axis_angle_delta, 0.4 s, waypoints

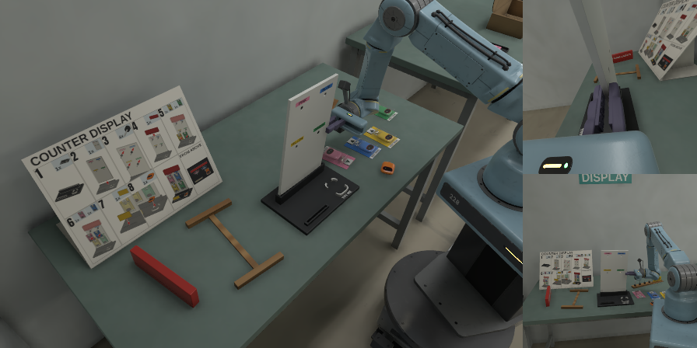R 376 -362 173, 92 37 8, 37 -93 1, 7. Base. Camera 897 359 850, -29 -65 -70, -91 41 0

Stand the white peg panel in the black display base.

position: -0.7 -0.3 -0.2; rotation: -0.57 -0.46 -0.68 0.1; gripper: 0.0
base: 0.0 0.0 0.0
